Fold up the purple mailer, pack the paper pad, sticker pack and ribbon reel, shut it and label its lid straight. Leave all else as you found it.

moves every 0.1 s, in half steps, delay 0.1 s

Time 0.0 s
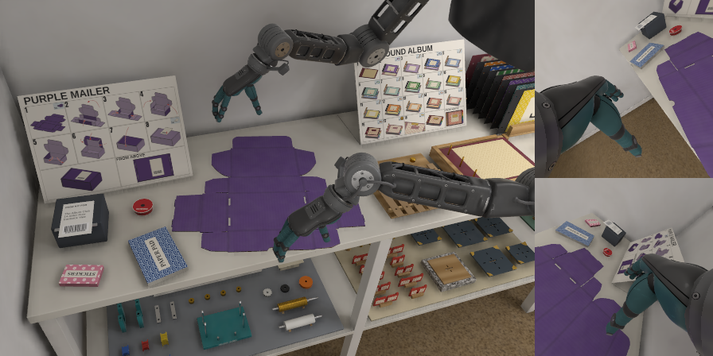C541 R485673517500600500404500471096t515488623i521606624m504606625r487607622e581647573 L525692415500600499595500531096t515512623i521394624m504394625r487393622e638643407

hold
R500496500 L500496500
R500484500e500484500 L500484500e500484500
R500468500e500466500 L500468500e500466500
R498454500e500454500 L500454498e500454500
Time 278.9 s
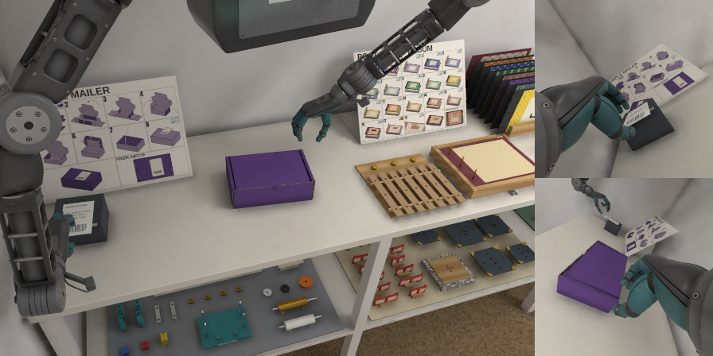C541 R537694520485598490402484489041t515519624i521575626m504575625r488576622e626583532 L390701427484569570516572432032t515479625i524433626m506432625r490459566e406602402

L501508503t500499500i500501500m500501500
L501508503t500496499i500502499m500501499
L500510504t500489498i499504499m500503499r500500498
L498508504t500499500i500499500m500499500r500501500
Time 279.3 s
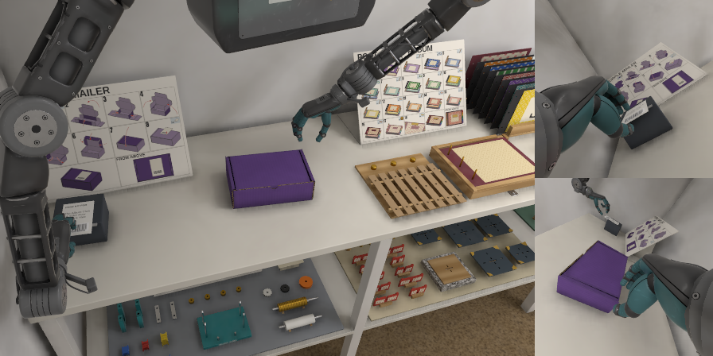C541 R537694520485598489402484489041t515519624i521575626m504575625r488576622e626584532 L390702427483569570516572432027t515476624i524435625m506434625r490459566e407604402

L498508504t500497499i500501500m500501500r500500499
L498508504t500503501i500497501m500498501r500500501
L500510504
L497508514
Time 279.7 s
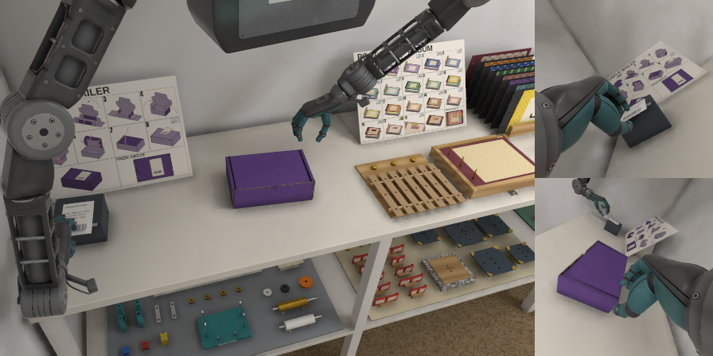C541 R537694520485598489402484489041t515519624i521575626m504575625r488576622e626584532 L390704428483569570516572432022t515472624i523435625m506435625r490460565e409607404

L493508530
L491504529e484498512
L496502516
hold
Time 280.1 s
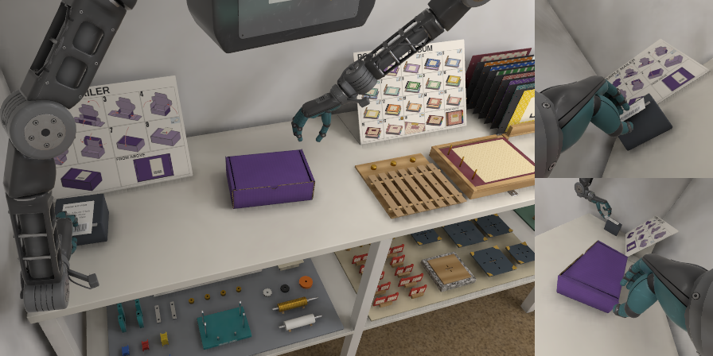C541 R537694520485598490402484489041t515519624i521575626m504575625r488576622e626583532 L389706433483569570516572432024t515473624i523434625m506434625r490460566e408607405

hold
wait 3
L498498499
hold
hold
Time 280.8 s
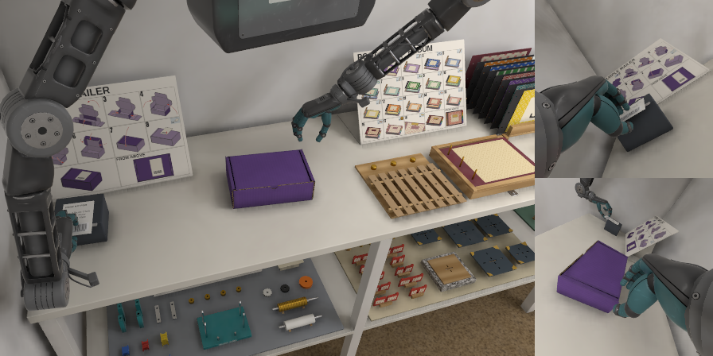C541 R537694520485598489402484489041t515519624i521575626m504575625r488576622e626584532 L388705433483570570516572432024t515473624i523434625m506434625r490460566e407606406

hold
Lt500495500i500505500m500505500
hold
Lt500495500i500505500m500505500
Lt500496500i500505500m500505500
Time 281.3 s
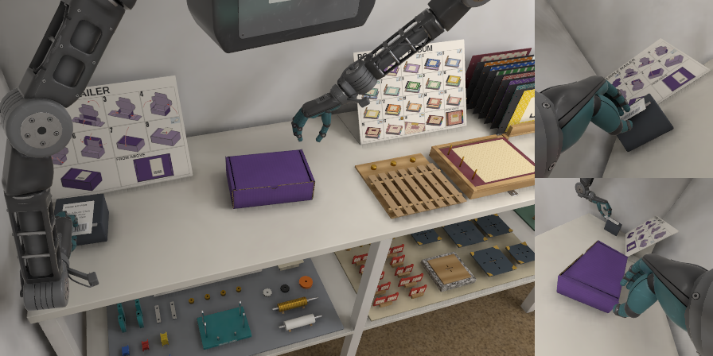C541 R537694520485598489402484489041t515519624i521575626m504575625r488576622e626584532 L388705433483570570516572432014t515468624i523439625m506439625r490460566e407606406

Lt500496500i500505500m500505500
Lt500496500i500505500m500505500
Lt500496500i500506500m500505500
Lt500496500i500506500m500501500
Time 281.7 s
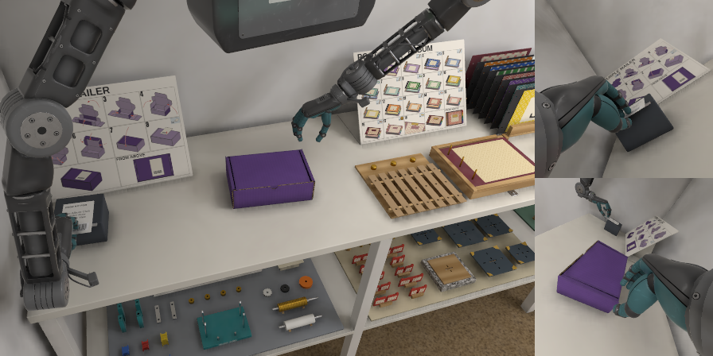C541 R537694520485598489402484489041t515519624i521575626m504575625r488576622e626584532 L388705433483570570516572432006t515465624i523444626m506443626r490460566e407606406

Lt500495500i500501500
Lt500495498i499503498m500503498
Lt500492497i499505497m500504498r500500498
Lm500505498r500500497
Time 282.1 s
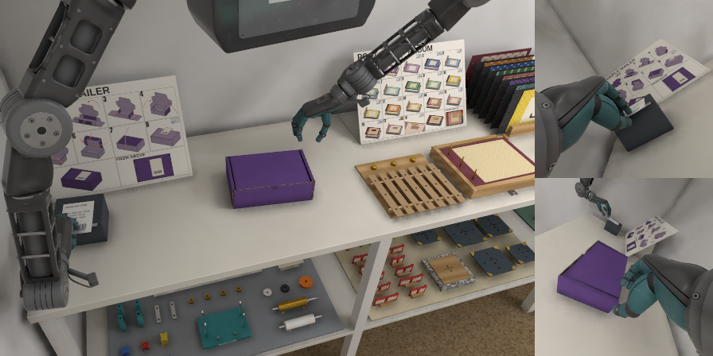C541 R537694520485598489402484489041t515519624i521575626m504575625r488576622e626584532 L388705433483569570516572432004t515464625i524445626m506444625r490460566e407606406

L502502501
Lr500500497
Lt500493498r500500497
Lt500492498i499505499m499505498
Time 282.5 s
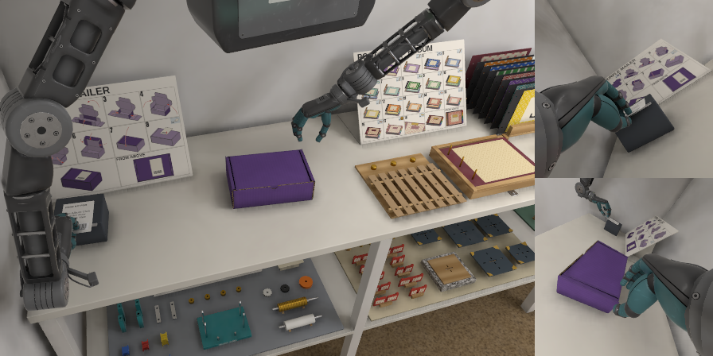C541 R537694520485598489402484489041t515519624i521575626m504575625r488576622e626584532 L388705433483569570516572433003t516463624i524446625m507444625r490460562e407606406

Lt500491497i498506498m499506497r500500497
Lt501491497i498507498
Lm500507497r500499497
hold
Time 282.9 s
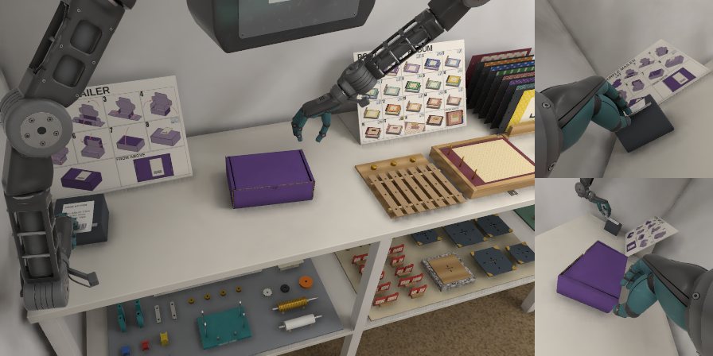C541 R537694520485598489402484489041t515519624i521575626m504575625r488576622e626584532 L388705433483569570516572433002t515462624i523446626m506444625r490460559e407606406

L501500498r500499498
L503490495
L505476491
L504462484i499507497m499505498r500499499
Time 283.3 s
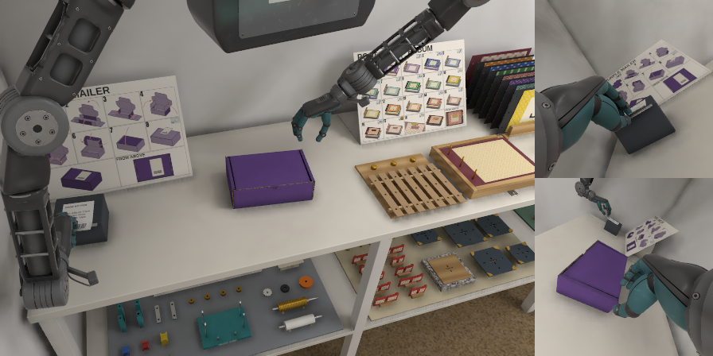C541 R537694520485598490402484489041t515519624i521575626m504575625r488576622e626584531 L389703433483569570516572433000t515460623i523447625m507447624r490458557e404603404

L504448480t501493498
L503436486r500499499
L509428487
L521418486
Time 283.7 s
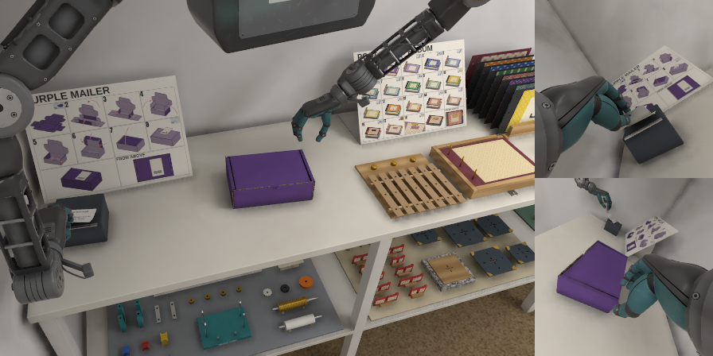C541 R537694520485598489402484489041t515519624i521575626m504575625r488576622e626584531 L389692430483570570516572432000t515459623i524449625m506447624r490457556e398593401

L540416489
L569434498
L593458513
L601478536
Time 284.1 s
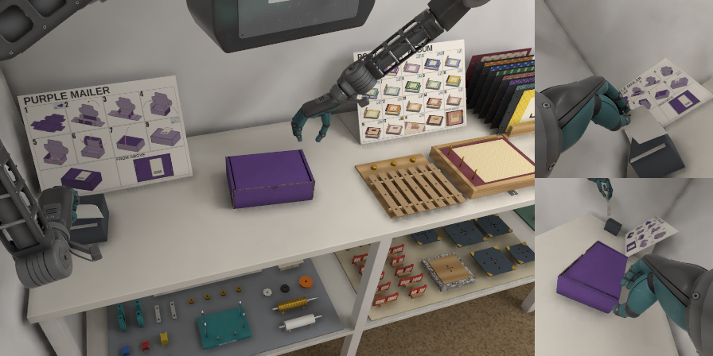C541 R537694520485598489402484489041t515519624i521575626m504575625r488576622e626584531 L403676429483570570516572432000t515459623i524449625m506447624r490457555e389578398

L594488554500502500500e501508503
L589496567t500494498i499504499e503518506
L586500573
L585502574501502498500t500495499m500503499
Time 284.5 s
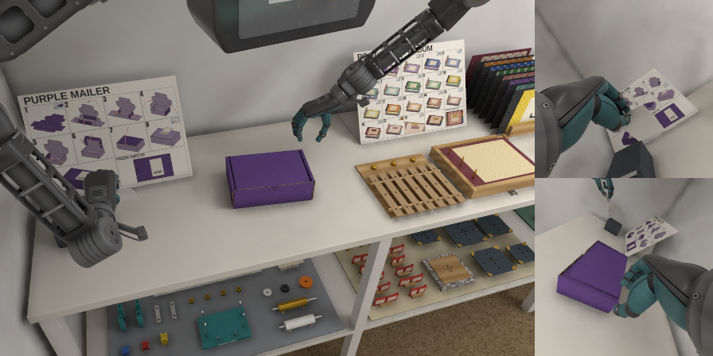C541 R537694520485598490402484489041t515519624i521575626m504575625r488576622e626583532 L422674442483570570515572432000t515459623i524449625m506447624r490457555e390581399

L585502574t501494498
L583500574t501493497m500504498
L583500574500504500500t501494498m500503498
L583500574t500495499m500503499
